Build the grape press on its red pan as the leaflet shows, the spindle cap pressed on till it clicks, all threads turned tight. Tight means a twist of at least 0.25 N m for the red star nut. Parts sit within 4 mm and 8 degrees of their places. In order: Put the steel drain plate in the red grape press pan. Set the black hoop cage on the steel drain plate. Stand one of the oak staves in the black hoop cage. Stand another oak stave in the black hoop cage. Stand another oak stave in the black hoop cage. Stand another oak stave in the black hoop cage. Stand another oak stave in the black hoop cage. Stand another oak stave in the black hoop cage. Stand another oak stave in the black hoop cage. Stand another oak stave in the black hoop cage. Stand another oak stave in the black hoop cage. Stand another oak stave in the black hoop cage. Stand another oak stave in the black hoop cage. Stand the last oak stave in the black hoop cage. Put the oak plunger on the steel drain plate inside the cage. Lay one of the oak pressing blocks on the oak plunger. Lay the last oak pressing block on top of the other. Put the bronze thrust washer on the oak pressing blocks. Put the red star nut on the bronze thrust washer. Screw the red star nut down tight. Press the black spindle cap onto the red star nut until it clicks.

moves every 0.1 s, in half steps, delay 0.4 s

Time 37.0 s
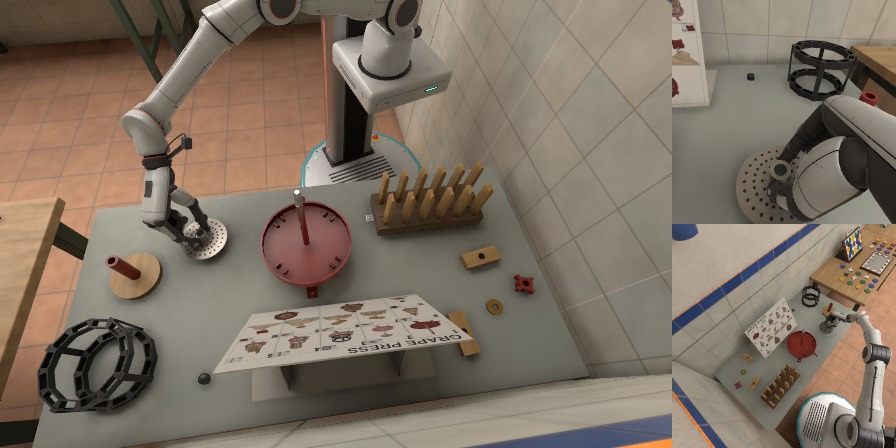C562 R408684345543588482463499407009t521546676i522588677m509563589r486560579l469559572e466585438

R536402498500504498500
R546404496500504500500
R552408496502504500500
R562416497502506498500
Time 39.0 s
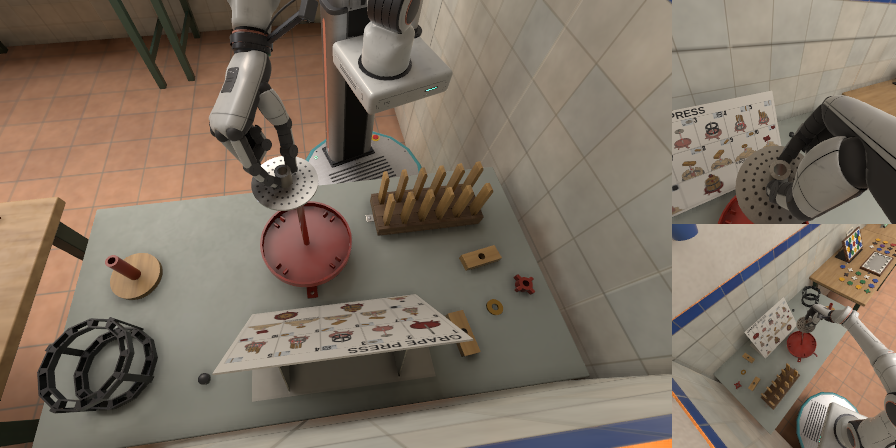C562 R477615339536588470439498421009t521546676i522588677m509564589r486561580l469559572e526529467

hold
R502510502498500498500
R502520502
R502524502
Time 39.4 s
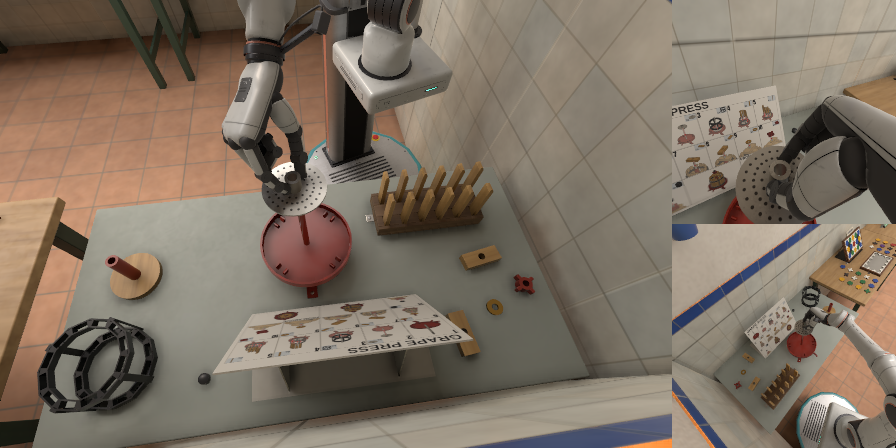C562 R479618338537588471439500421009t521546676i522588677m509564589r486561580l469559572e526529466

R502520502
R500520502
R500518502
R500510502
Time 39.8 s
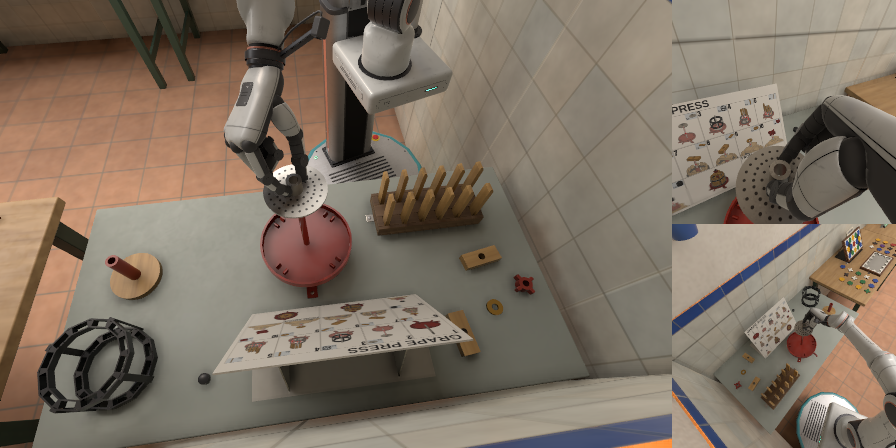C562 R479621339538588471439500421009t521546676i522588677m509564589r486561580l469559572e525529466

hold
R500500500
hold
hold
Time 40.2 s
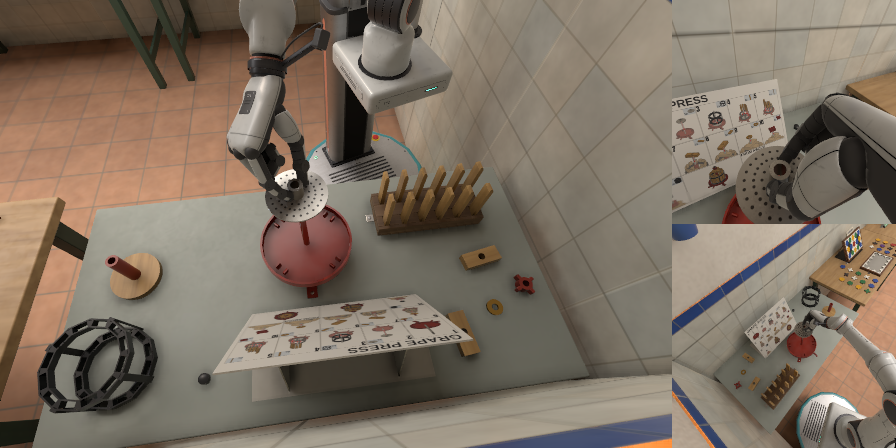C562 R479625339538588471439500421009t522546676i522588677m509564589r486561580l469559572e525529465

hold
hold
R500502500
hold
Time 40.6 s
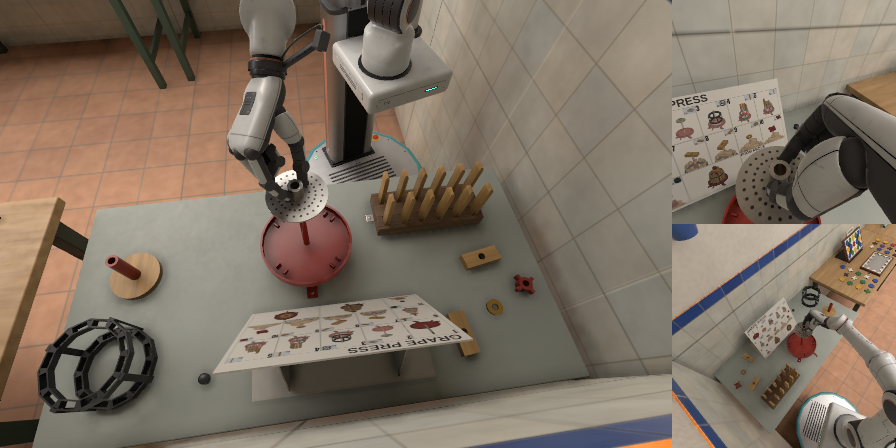C562 R479625339538588471439500421009t522546676i522588677m509564589r486561580l469559572e525529464

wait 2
R500520502
R500540504
R500546504
R502538502
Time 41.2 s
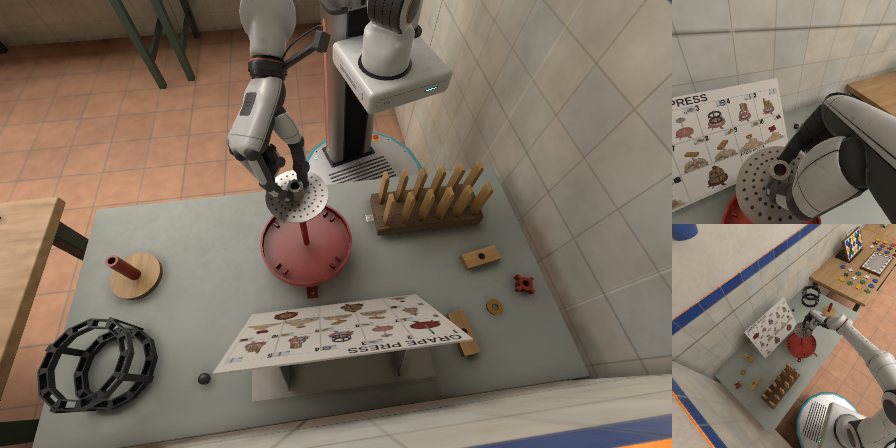C562 R479625339538588471439500421009t522546676i522588677m509564589r486561580l469559572e525529464

R502542502
R502554502
R500568502
R500580502
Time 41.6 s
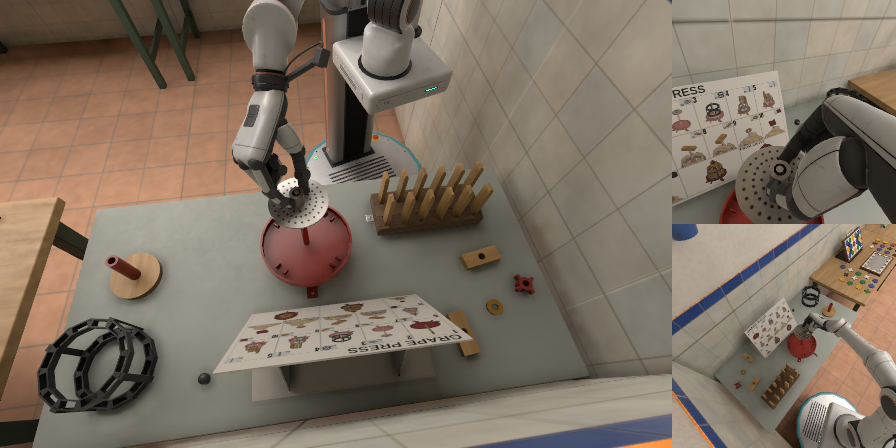C562 R479633339538588471439500421009t522546676i522588677m509564589r486561580l469559572e523530462

R500588502
R500586502
R500588502
R500586502
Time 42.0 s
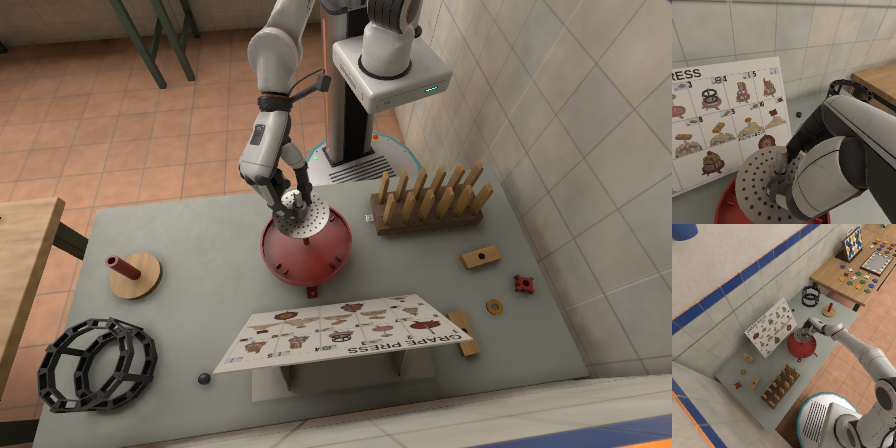C562 R480648339538588471439500421009t522546676i522588677m509564589r486561580l469559572e518533455

R500582502
R500576502
R500560502
R500542502
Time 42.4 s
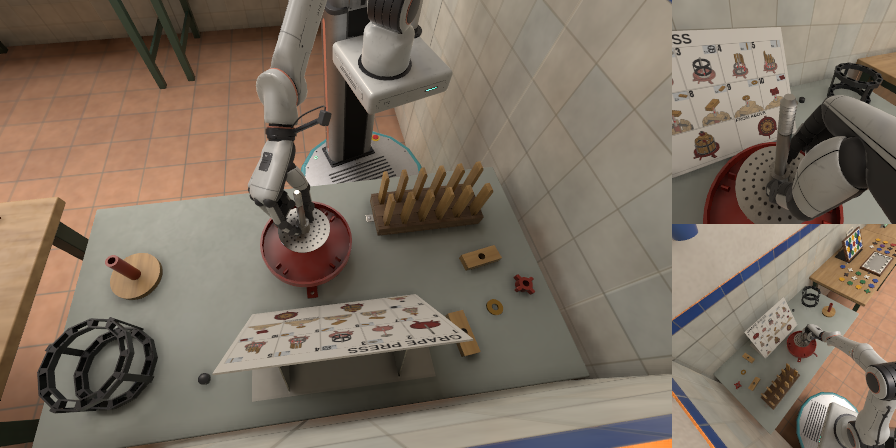C562 R479667339538588471439500420009t522546676i522588677m509564589r486561580l469559572e512539446

R500520502
hold
hold
hold
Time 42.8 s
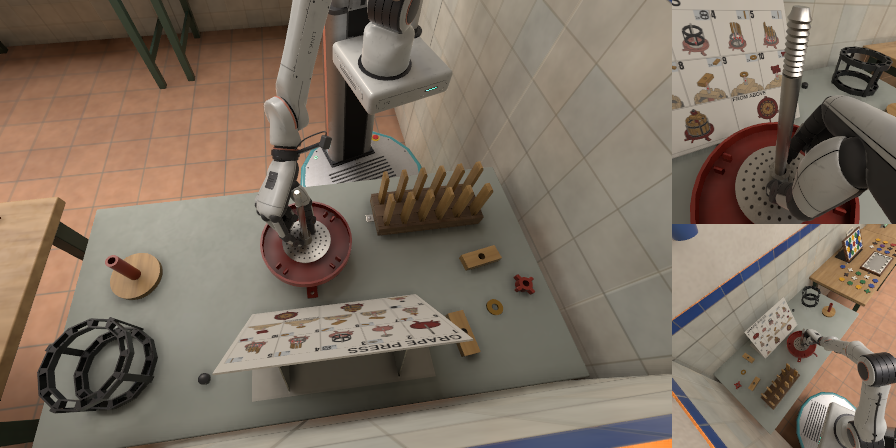C562 R479680339538588470439499421009t522546676i522588677m509564589r486561580l469559572e507545438

hold
R502502500t501514496i502486496
Rt500499500i500499500
R500502502i500501500
Rt500499500i500501500
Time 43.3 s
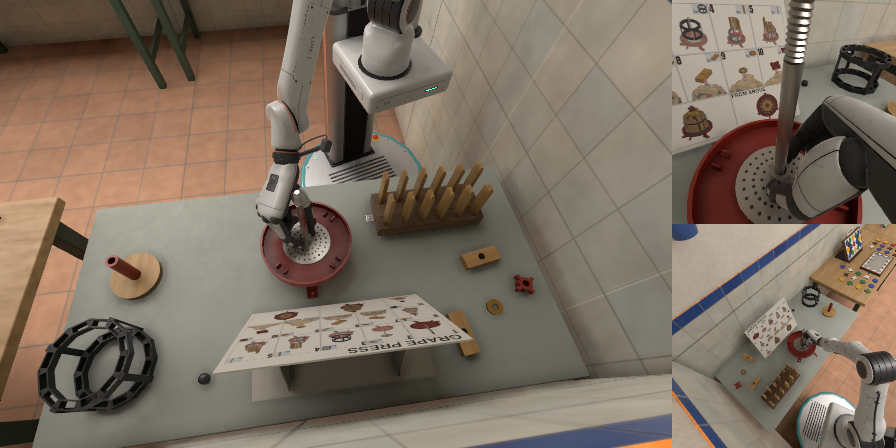C562 R479681339538588470439499421009t522546676i522588677m509564589r486561580l469559572e507545438

Rt500499500i500502500
Rt500498500i500502500
Rt500490500i500509500m500498506r500500504l501498505
Rt500491500i500508500m500499506r500499506l500498504
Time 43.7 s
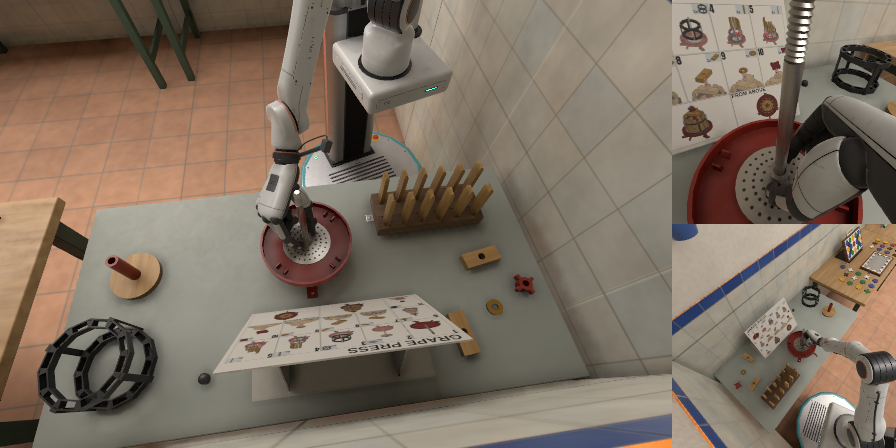C562 R479681339538588470439499421013t522543676i522591678m509564589r486561580l469559572e506545438

R498498502t500494500i500505500m500499511r500495507l501497508
R490486510m500499510r500498507l500499504
R477472519m500500503r500501505
R465458526m499500503r500501505l501500502
R463448526m499500503l501500502
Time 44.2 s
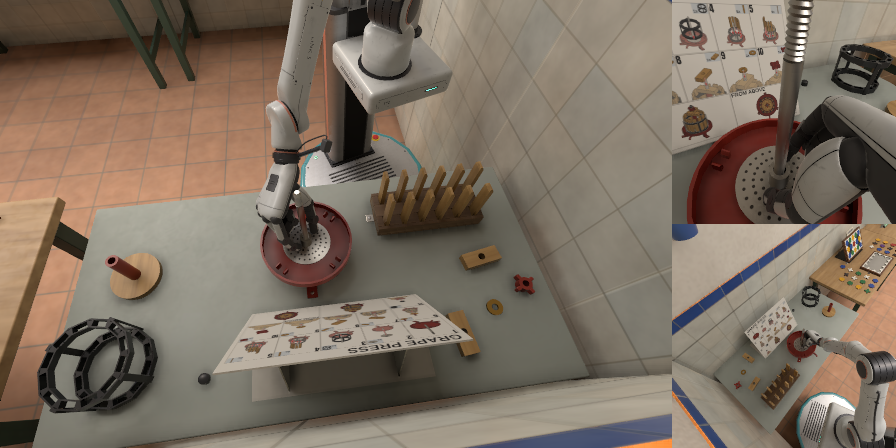C562 R479681339538588470439499421025t521534676i522599678m509562596r486558586l469557577e506545438

R471440523m500500503l501500502
R485442513m500500502r500499501l500500503
R494448506
R498460500
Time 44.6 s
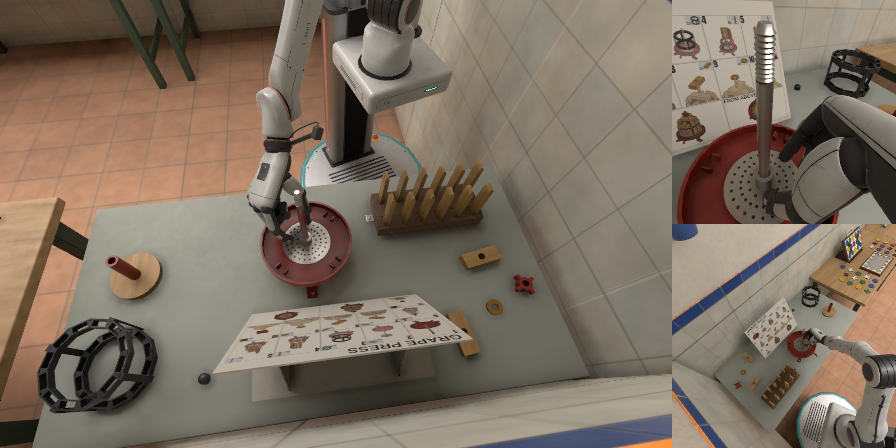C562 R473672344538588470439499421026t521534676i522600678m509561603r486558592l470556581e507541445

R500480500l501499501
R502496500
hold
hold
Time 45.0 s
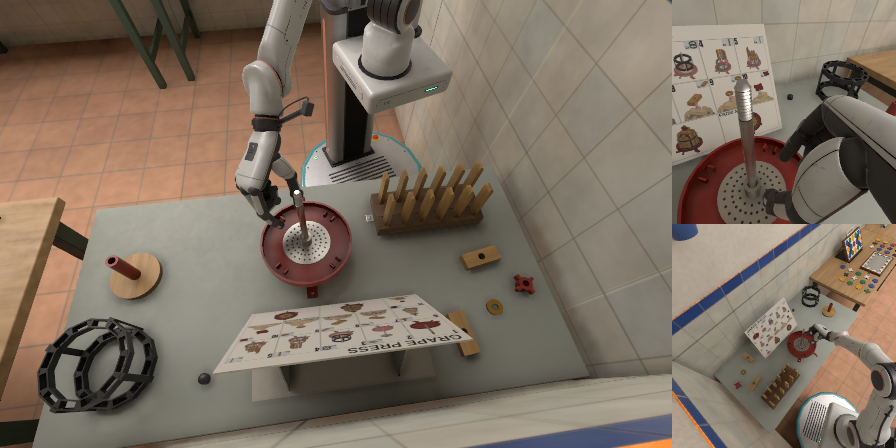C562 R470660346537588470439499421026t521534676i522600678m509561605r486557594l469556584e511537451

Rt500499500i499501500m500501501
Rt500486503i499519500m500500508r499500503
Rt499458500i500549491m497527539r498507528l501497510
Rt499433486i501563481m496578553r495546560l497516548
Rt500438477i507555476m497608532r496605552l490571561
Rt500458474i505536478m500583503r497610517l484620519
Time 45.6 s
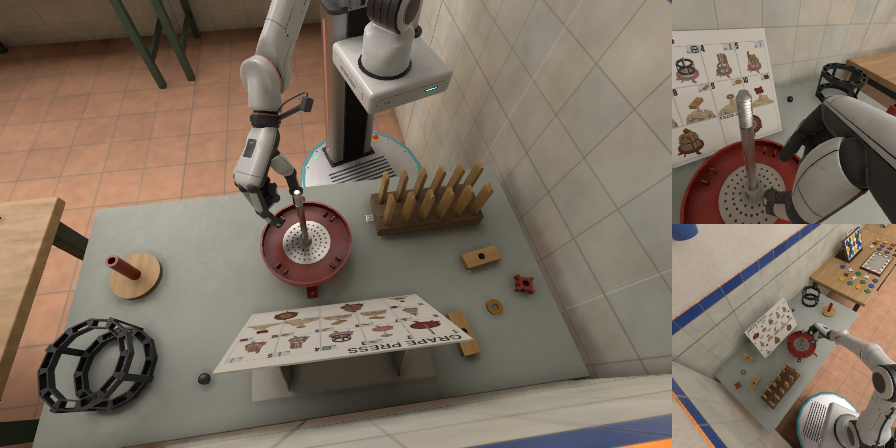C562 R471660346538588470439499421027t521533677i521601678m509562605r486557594l470555585e511536452

Ri506518487m501541491r502571490
Rt501494493m501519492l497546472
Rt501498497r501513493l501512487
Rl500508490 B500499500
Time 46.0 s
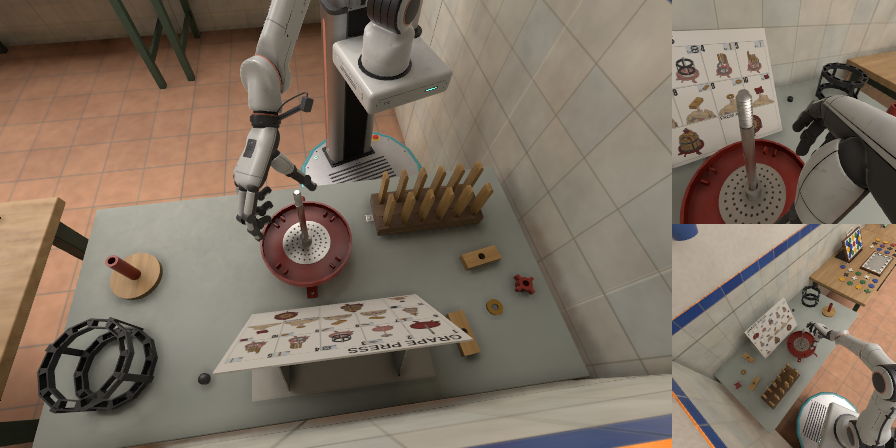C562 R471660346538588470439499421136t521460662i525673657m505655659r481634661l463601649e511536452

B498494500
B495484500
B492472500
B489462500
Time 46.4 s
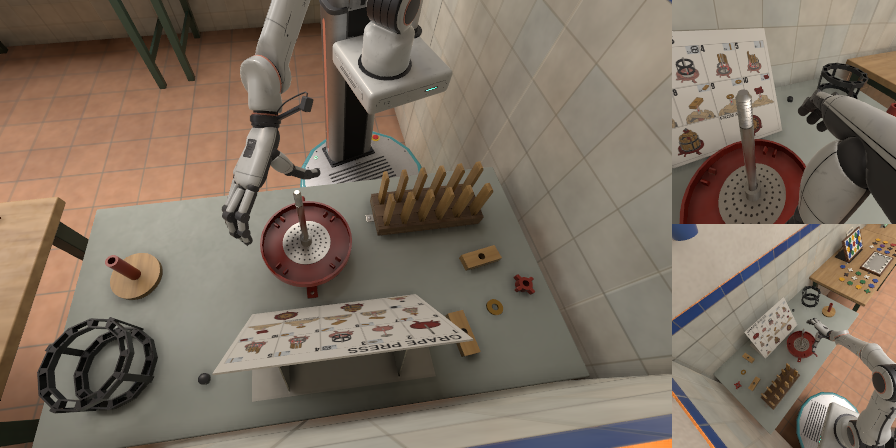C562 R471660346538588470439499421136t521448650i529684648m506684649r483683645l456676620e511536452

B487454499
B485448499
B484442500
B482439500
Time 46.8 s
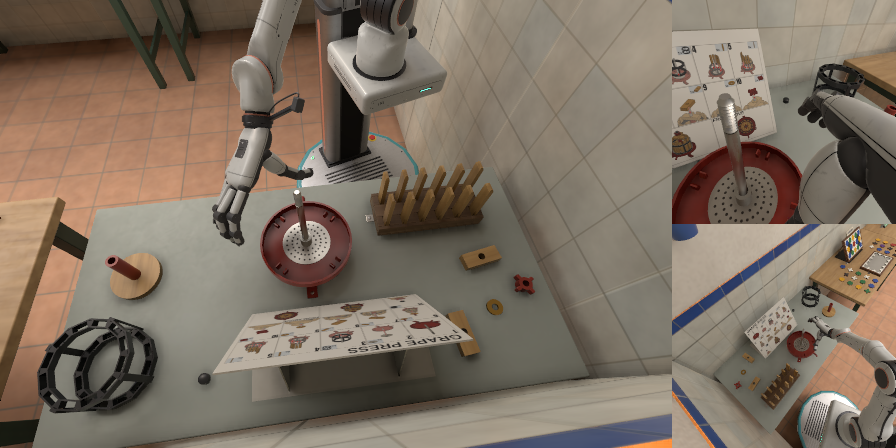C562 R462660345537588470439499421136t521448649i529684648m506685648r482686643l455680615e500536450

B482437499
B482437499
B483439500
B483443500
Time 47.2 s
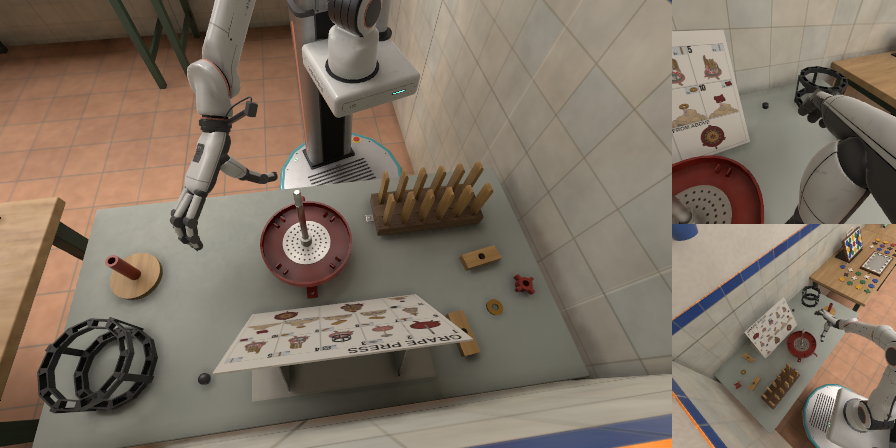C562 R437660341537588470439499421136t521448649i529684648m506685648r482686643l455680615e475536447

B485449499
B488457499
B491467500
B493476500
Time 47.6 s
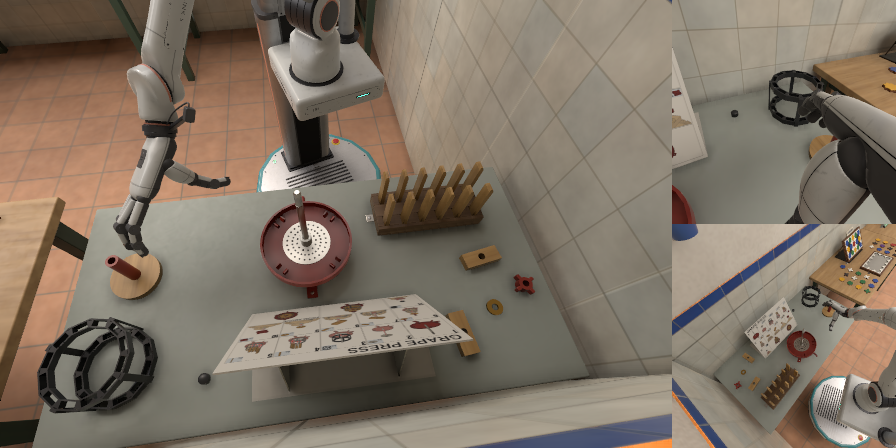C562 R409660338538588470439499421136t521448649i529684648m506685648r482686643l455680615e447536443

B496486500
hold
hold
hold
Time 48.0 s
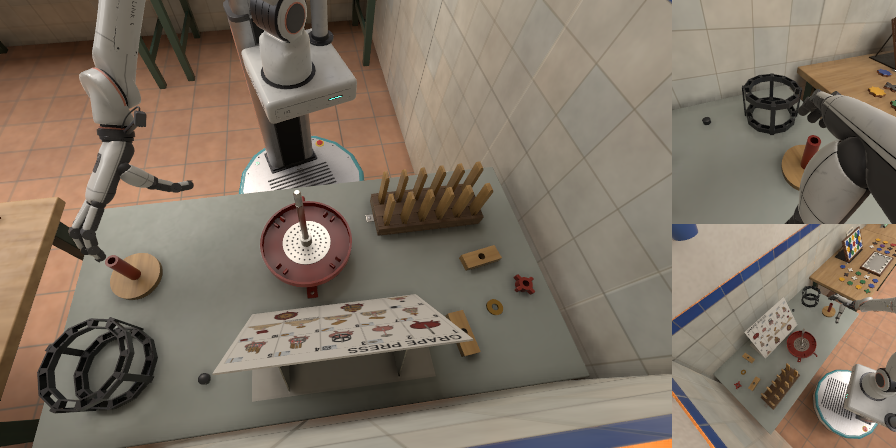C562 R391660335538588470439500421136t521448649i529684648m506685648r482686643l455680615e431536441

hold
R495504476500504500500t500502502i500498503m500498503r500498503l501498503
R488506447502508500500t500505504i500495506m500492509r500495506l502495506
R486508419504512502500i500494506m500495506r500494506l502495506
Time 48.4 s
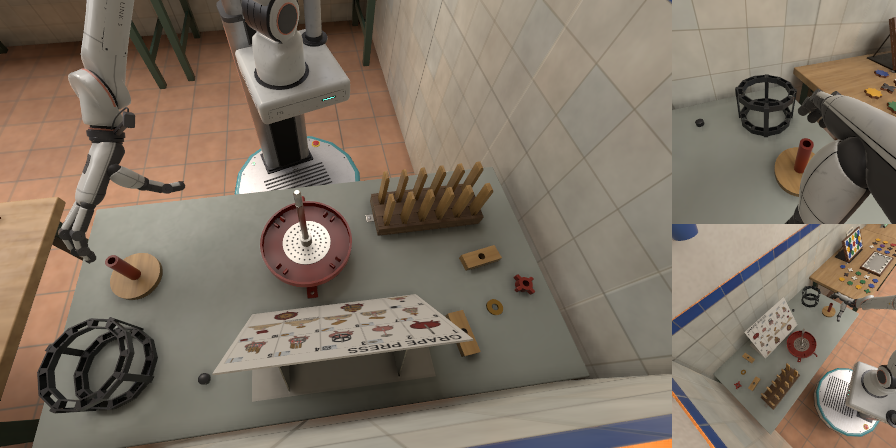C562 R389660335538588470439499421136t521448649i529684648m506685648r482686643l455680615e430536441

R482508405504516502500t500505503i500493506m500494505r500494506l501497504
R482506407502516502500t500505503i501495505m500496504r500494505
R482504415502514504500t500504503m500497503l501498503
R484502423500514504500t500502501i500499500m500499500l501497504
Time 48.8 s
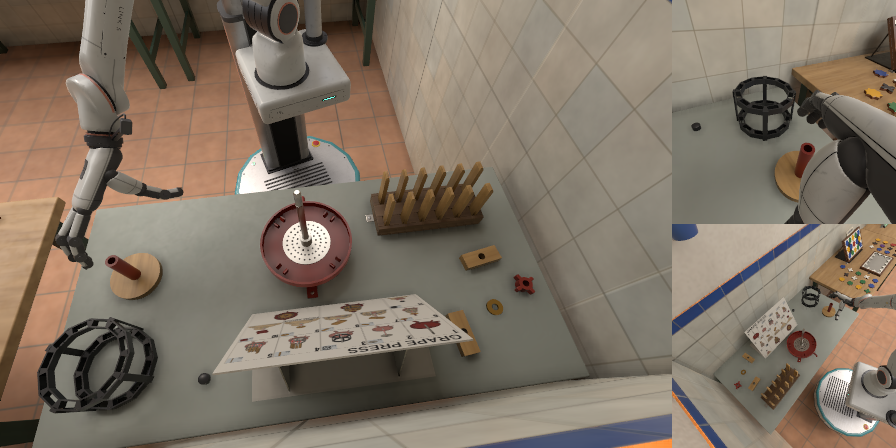C562 R387661327537588470436501423136t521451652i529681652m506680655r483683647l457676620e428540435

R485502427500512502500t500500499i500499500m500499500r499500500l500499501
R487502435500512502500t500501501i500499501l501498502
R487502435500512502500t500506504i500496503m500497501
R491502436500510502500t500512508i500492504m500496502r500500501l500501499
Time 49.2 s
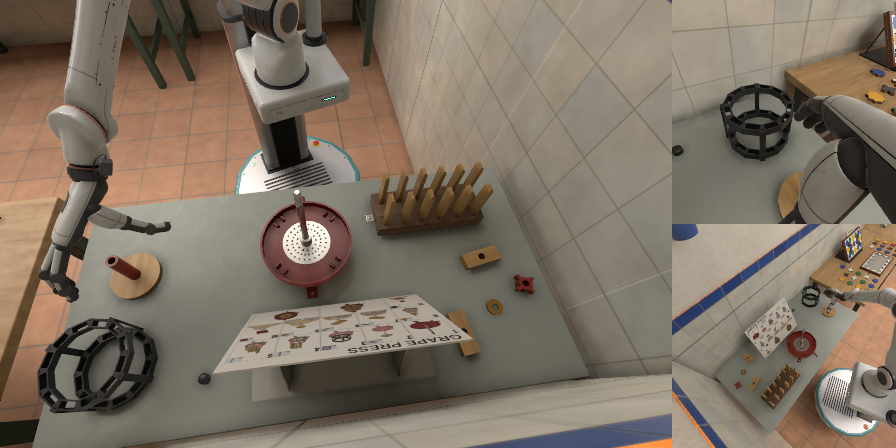C562 R383662308533589469428502431136t521456655i530675658m506676659r483676653l458674623e426547424

R489504433502510502500t500499501i500501499m500501500
R489506433502512502500
R485506425502514502500
R482508415502514502500i500502499
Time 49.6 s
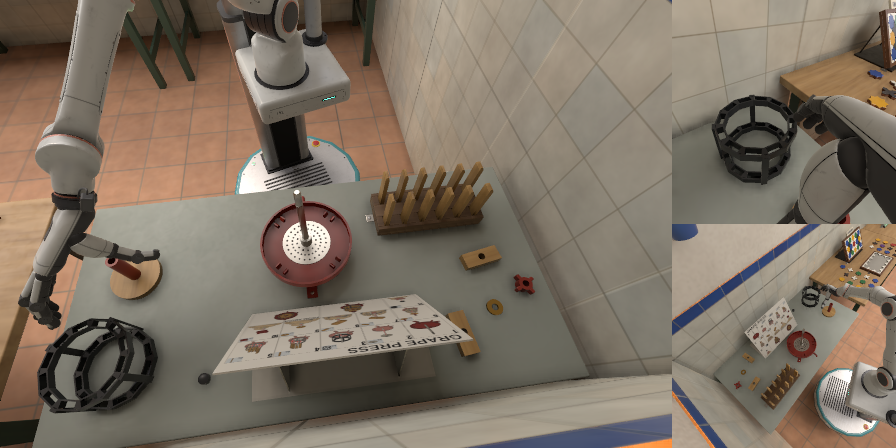C562 R379663294530590468422503437136t521460658i530672659m506673659r482676653l459669628e425554415

R482508413502514502500i500501500
R483508425500514502500
R489504445500510502500
R493502474
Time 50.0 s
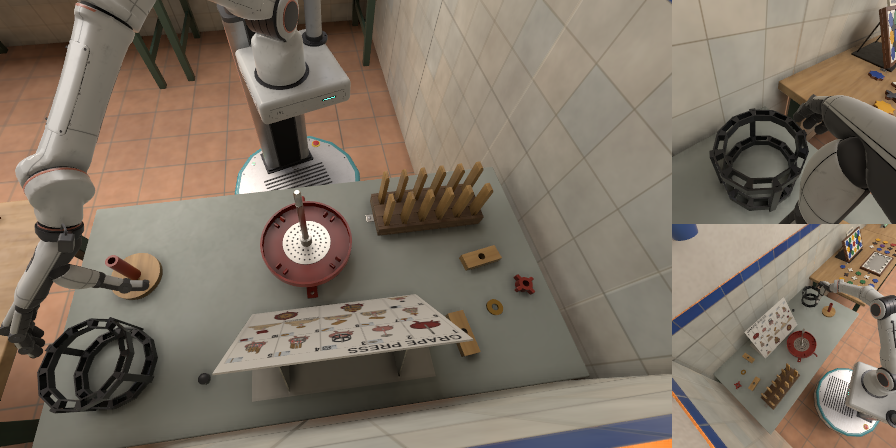C562 R377664281528590468418505443136t521458658i530674658m506675659r482676654l458671626e425563408

R498500494498502502500
hold
hold
R502516500
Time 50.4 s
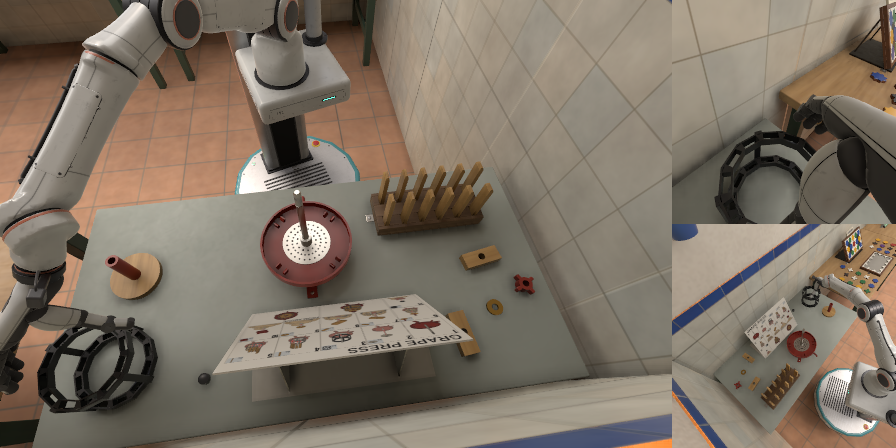C562 R373665264525591468413506451136t521457658i530675658m506675659r482676654l458671626e423581396

R502532498
R504542498500502502500
R502536498
R502524500
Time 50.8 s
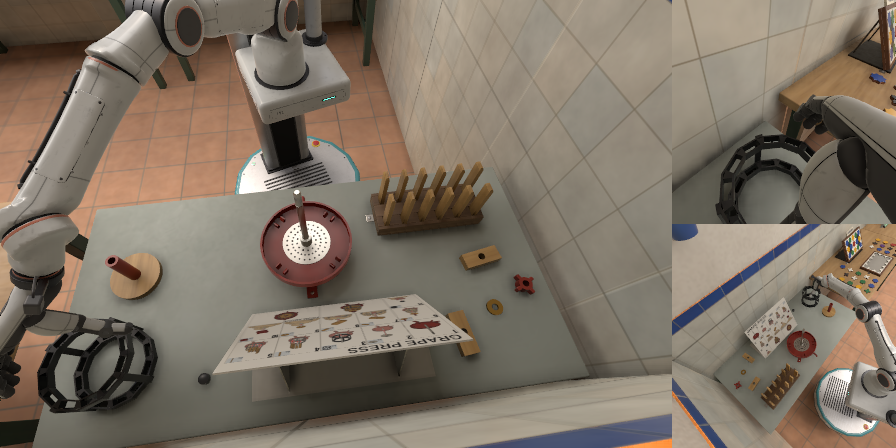C562 R372665263524591467413505452136t521457658i530675658m506675659r482676654l458671626e424581396

R500508502498500500500
R500498502
hold
hold
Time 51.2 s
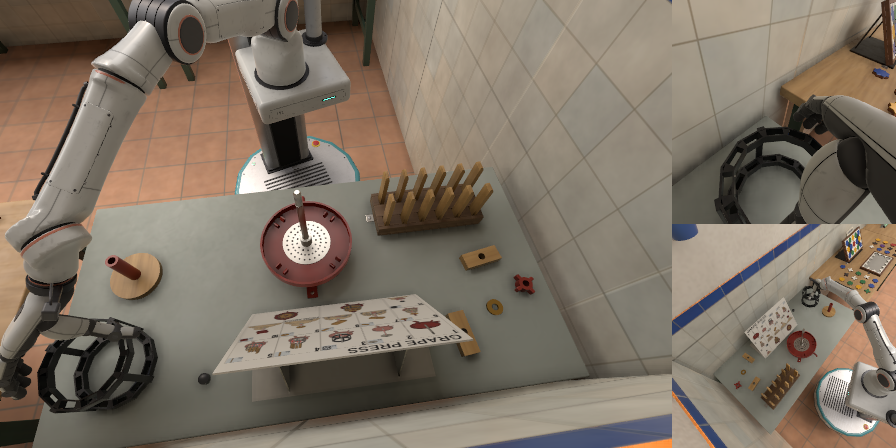C562 R373673263523591467412504452136t521457658i530675658m506675659r482676654l458671626e424585395

hold
R502500502
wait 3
R500506502t500506505i500494505m500495505r500493505l502494506
R500512502t500512509i500488510m500489510r500488510l502489511
R500512502t500512508i500488510m500488510r500488510l501488511
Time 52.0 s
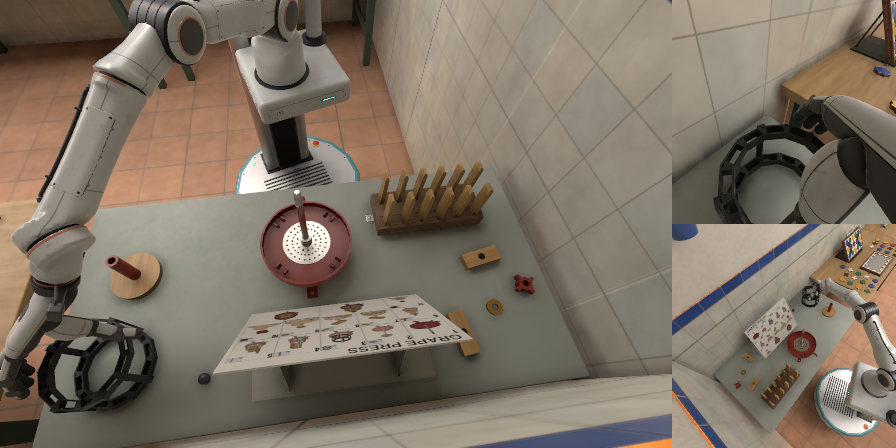C562 R373673263523591466412504452136t521457658i530675658m506675659r482676654l458671626e424584395

Ri500487509m500487509r500488509l500488509
Rt500496499i500487508m500487508r500487508l500488509
Rt500490493i500500499m500488507r500487507l500489507
R504504502t500504501i499494501m500500498r500498501l500499501
Rt500520508i499487503m500498497
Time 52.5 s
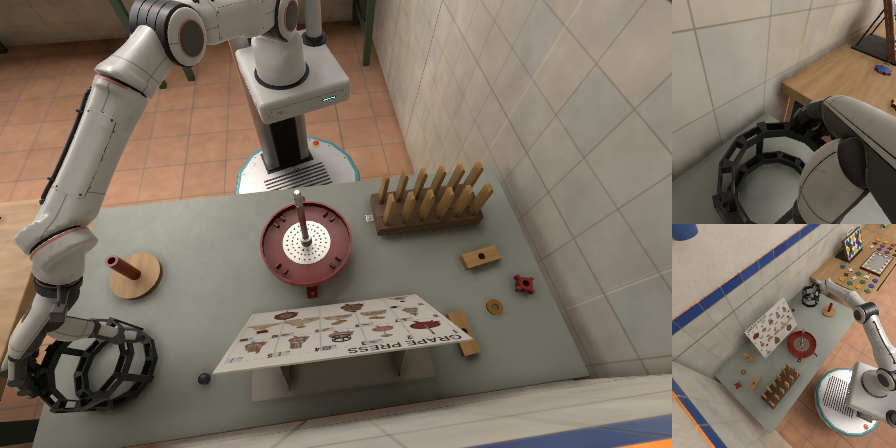C562 R373675263523591466412504452136t522467665i530663668m506663669r482664664l460659637e424585395

Rt501532512i499481506m500495498
Ri500481506m500492501
R500496500t499529507i500473510m500484505r500496502l500497502
R500474502t498528506r500495503l500495503
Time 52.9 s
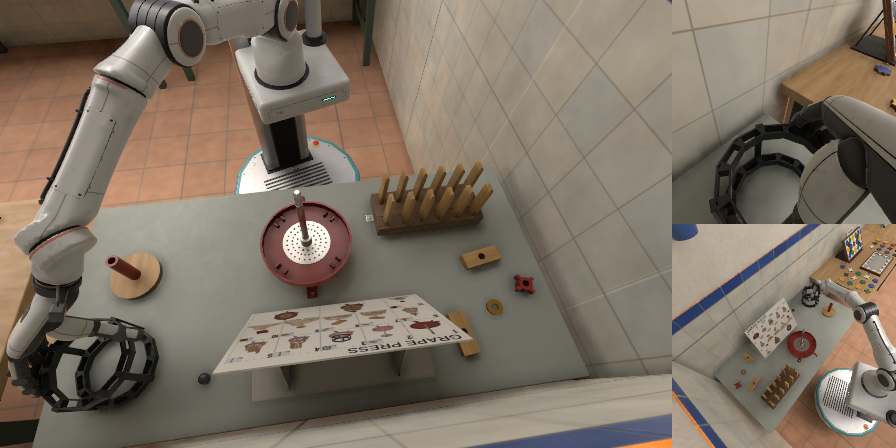C562 R373675263523591466412504452136t522465665i530658670m506656673r482653671l460651644e424585395

R504446502t498527506i499471509
R512410509
R523388517500502502500m501483503r501494501
R539386530500504502500
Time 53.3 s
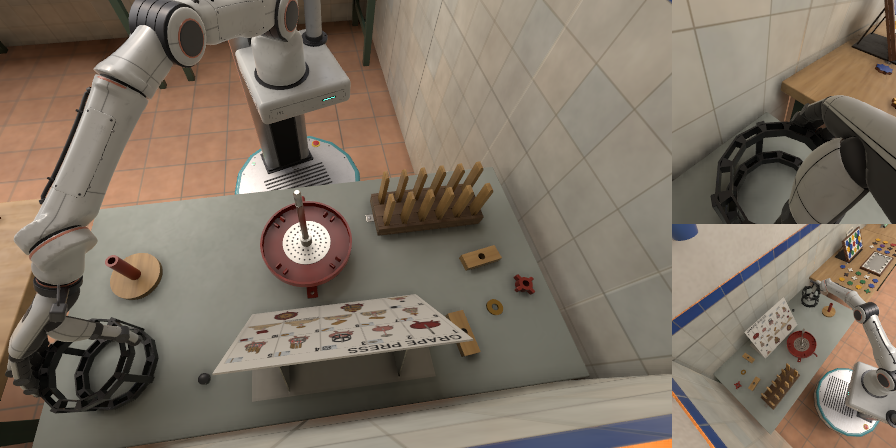C562 R373675263523591466412505452136t523472669i530661670m506657673r482653671l460650644e424584395

R552398540502504500500
R566412547502504498500t499526505i499470508m501483502r500502500
R574422551502506500500
R579432558502506500500r501500500
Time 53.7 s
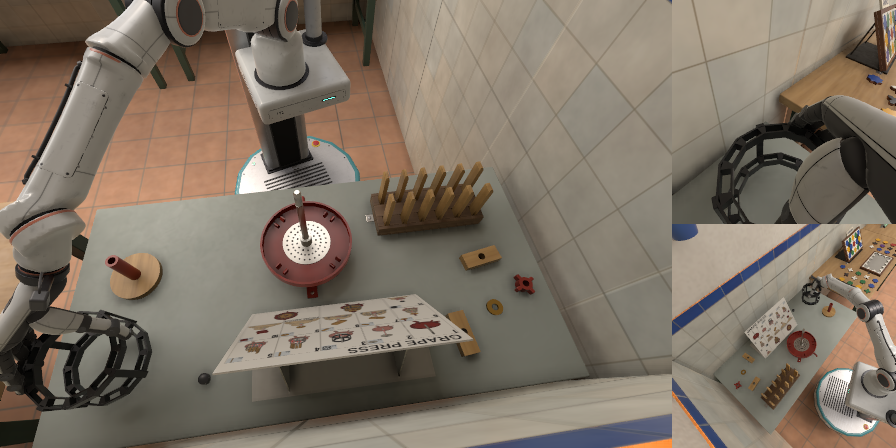C562 R377657265522591465412503453136t522472669i530661671m505657674r482649672l460647646e428570401

R581440560502506498500t498525505r501494502
R583446560502506498500
R585446562502506500500
R583446560502506500500
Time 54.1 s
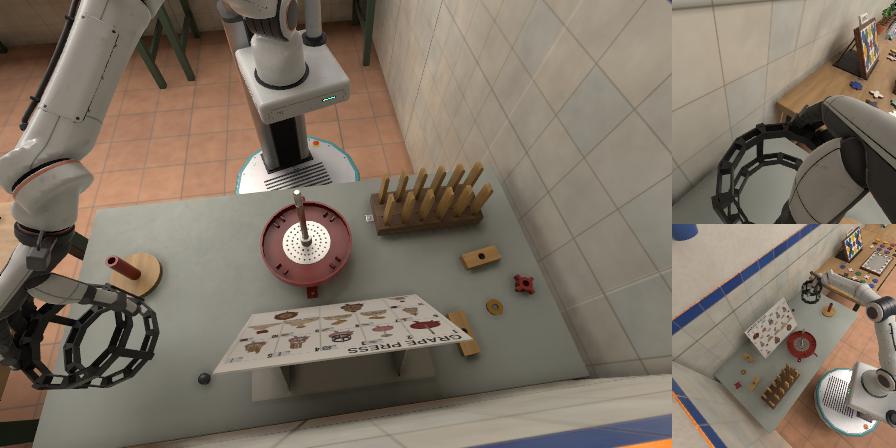C562 R391640275520591464409503458136t522472669i530661671m505657674r482651672l460647646e438551413

R585448562504506498500t497524505i499469509m502482503r501496501
R585448562504506498500
R585446562502506498500
R585446560502506498500t497523505
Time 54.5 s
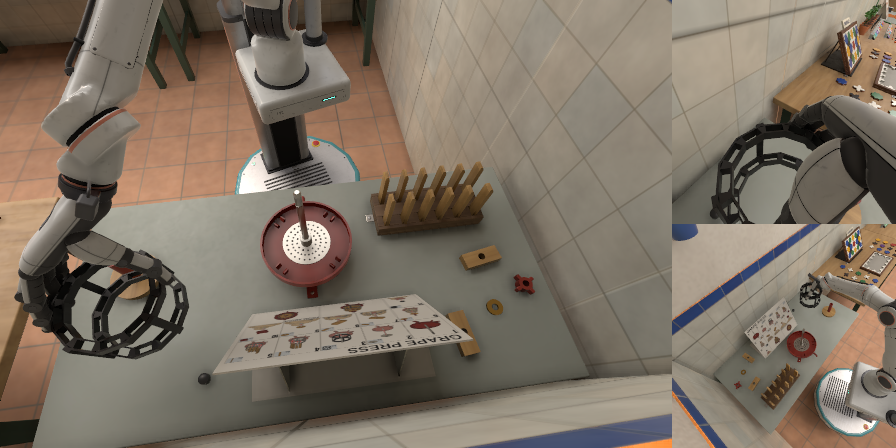C562 R409629288518591462407503463136t523472669i530661671m505657674r482649673l460647646e448539427

R585448560504506498500
R585448560504506498500
R585448560502506498500
R583448560502506498500t497522505i498468509m501481503
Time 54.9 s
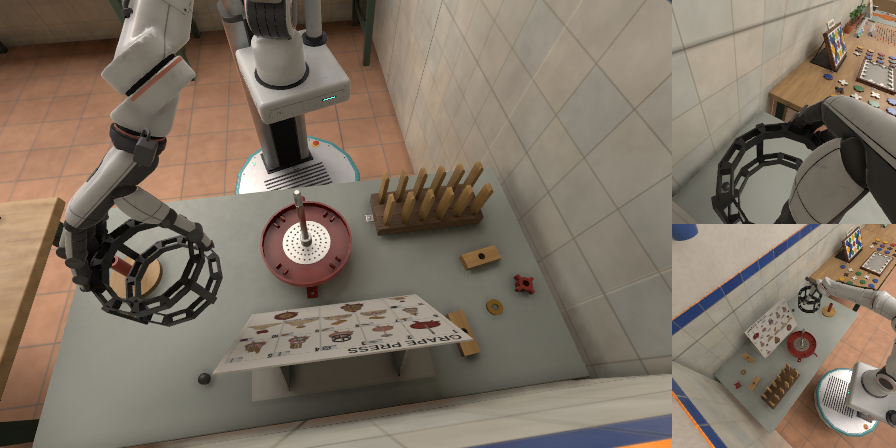C562 R427618300516591461405503468136t522472669i531661671m506657674r482649673l460647646e455532441

R585448560502506498500
R587448560502506498500
R585450560504506500500
R585454562504506500500t497521504
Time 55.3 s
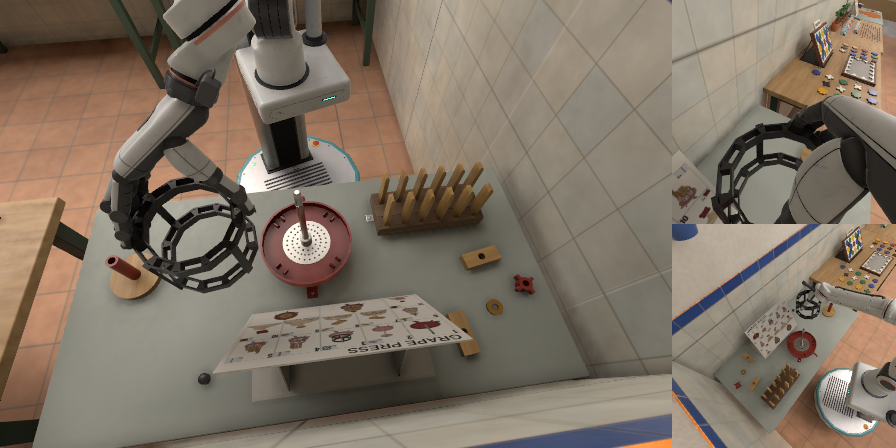C562 R445608313514591460403503474136t522472669i531660671m506657674r482649673l460647646e458528453

R587460562502506498500
R581474558502504498500
R570494547502504498500
R545526530
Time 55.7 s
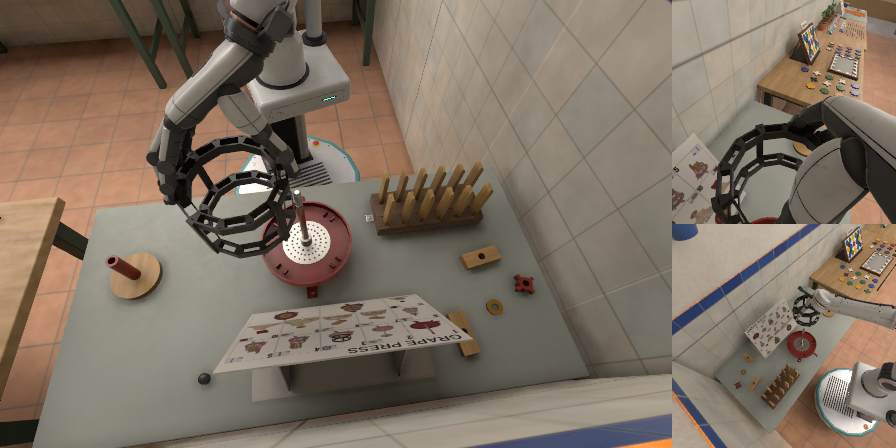C562 R463598326510591460402502480136t522471669i531660671m506656675r482649673l460647646e460527462

R521554515
R504576504
R500586502502500498500t497520504i497468508m502481503
R498588502
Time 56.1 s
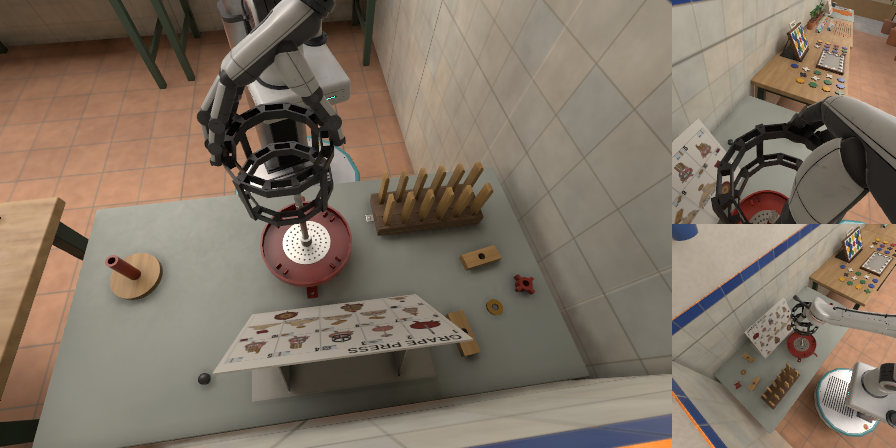C562 R479594337509591459401503485136t522471669i530660671m506656675r482649673l460647646e460527464

R498588504
R498588504
R498586504
R500588502
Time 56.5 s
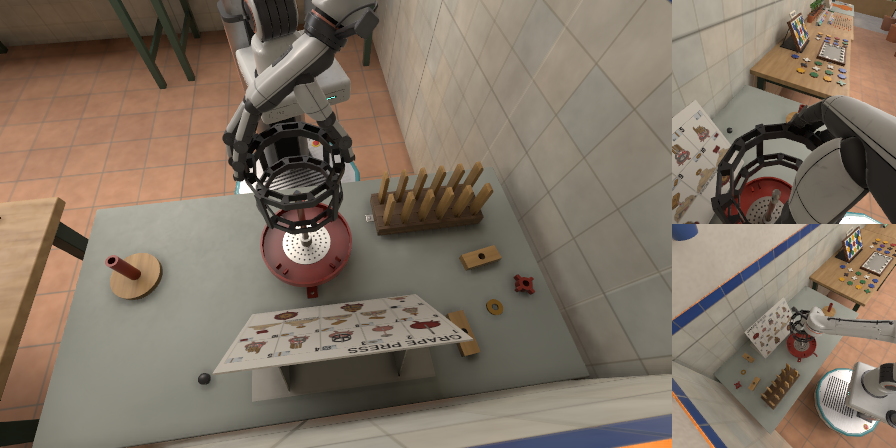C562 R481612337510591460401504484136t522471669i530660671m506656675r482649673l460647646e462527461

R500586502
R500576504
R498560504
R498530502
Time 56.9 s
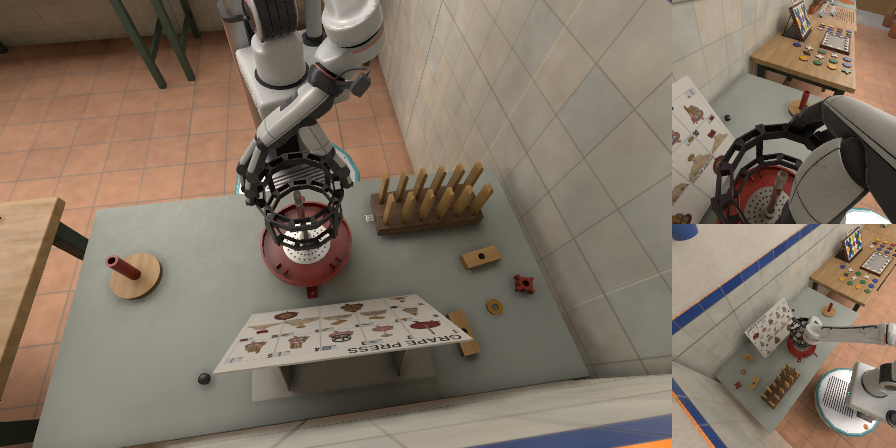C562 R481632338510591460401504484136t522471669i530659671m506656675r482648673l460647646e465529454

R498508502
hold
hold
R496514504496502498500
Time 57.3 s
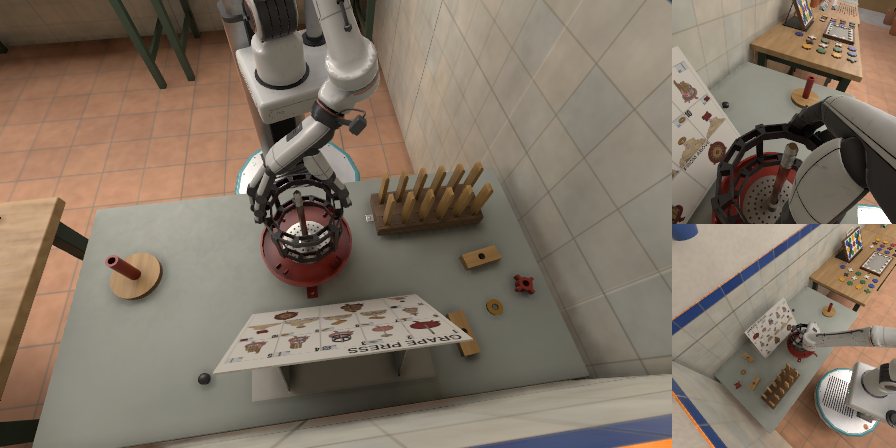C562 R481648338510591460401504484136t522471669i530659671m506656675r482648673l460647646e469531447

R494532504494502498500
R492540504494502498500
R496534502
R498526504
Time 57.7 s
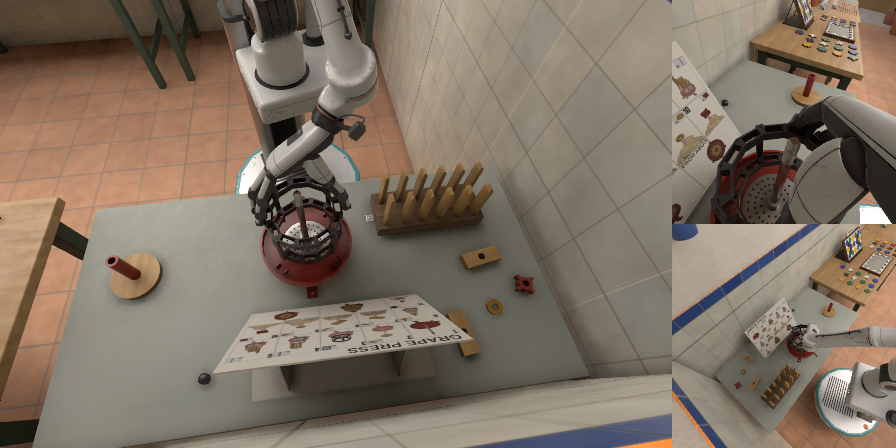C562 R481648337510591460401504484136t522471669i530659671m506656675r482648673l460647646e469531447

R498520504
R498516502
R498518502t497520504m502480503
R500516504
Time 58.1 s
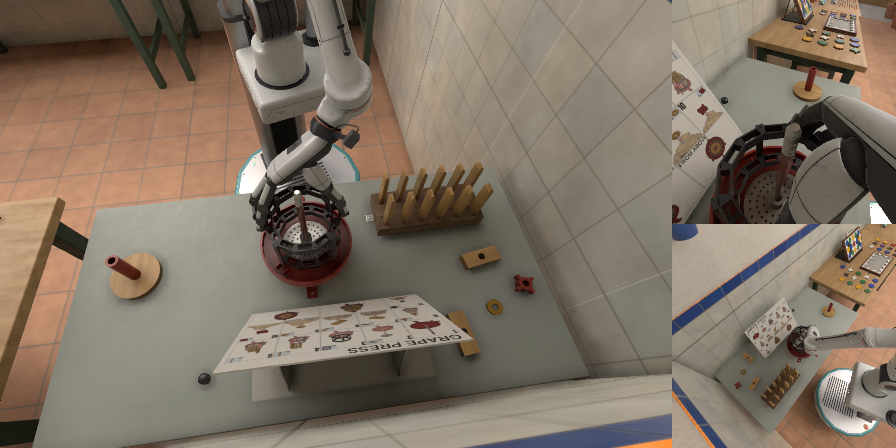C562 R480657337511589457401505485136t522471669i530659671m506656675r482648673l460647646e471532443

hold
R500508506500502502500
Rt496520504i497467509
R500500502t497518505i497476507m501485502r501499500
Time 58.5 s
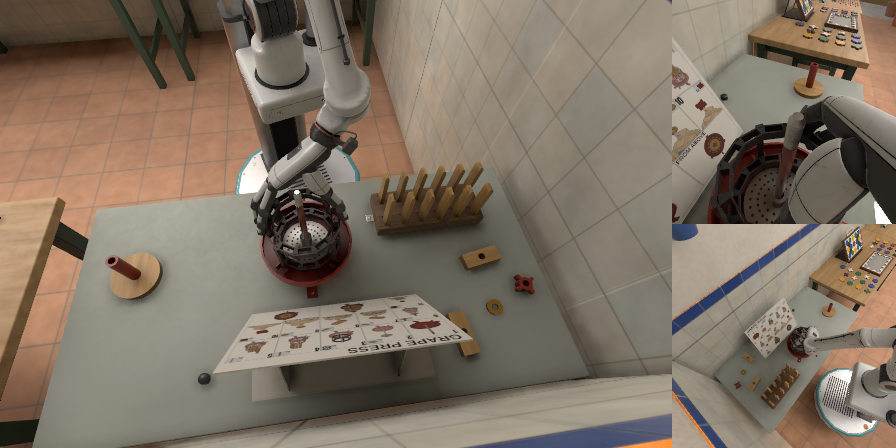C562 R480659337512589456401506485136t526471669i531660671m506655675r482647673l460647646e471533442

R500502502t499505502i499492503m501495501r500499500
Rt501500500i500501500m500501500r500501500
Rt501499499i500501499m500501499r500501499l500502499
Rt501499499i500501499m500501499r500502499l500503498
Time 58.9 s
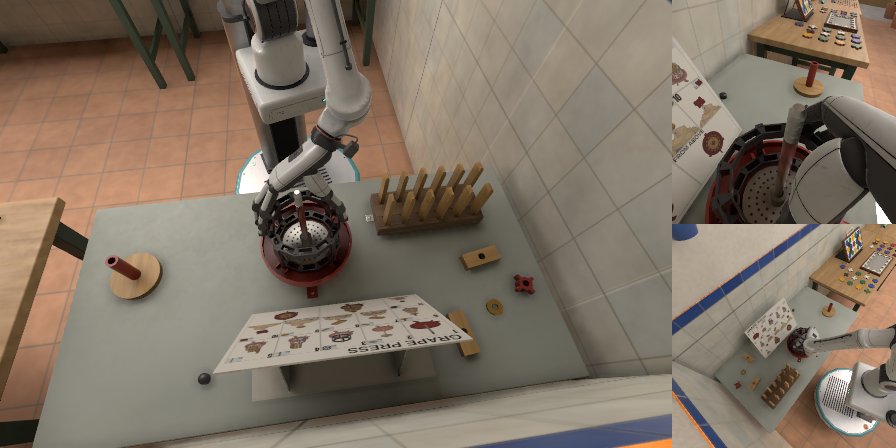C562 R480661337510589456401504485136t522471669i531660671m506655675r482648673l460647646e472534441

Rt498498498i500501498m500501498r500502499l500503498
R500502502t500497497i500504496m500506495r500508496l500506496
Rt500492494i499508493m500511490r501516489l498520484
Rt497490493i499510491m500515486r501521486l500516487
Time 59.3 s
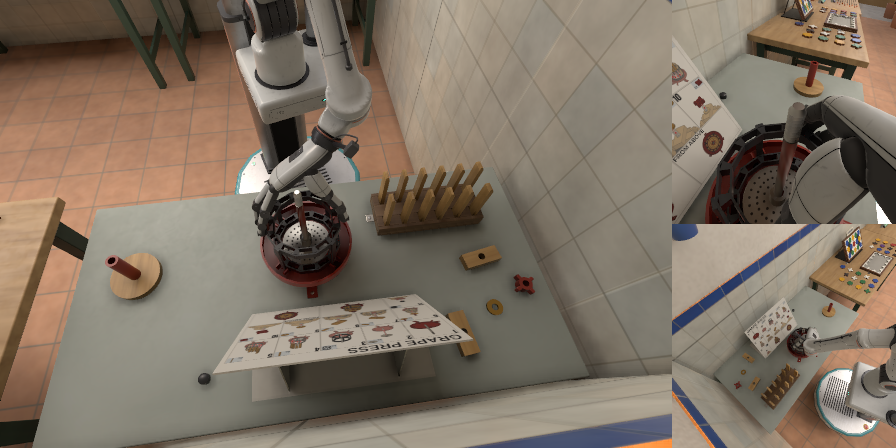C562 R480661338511589456401505485136t523469667i531662670m506658674r481649673l460649645e472533441

R498504500t499494496m500510492r501513490
Ri500503497m500504497r500508494l500505495
Rt501501501r500503497
hold
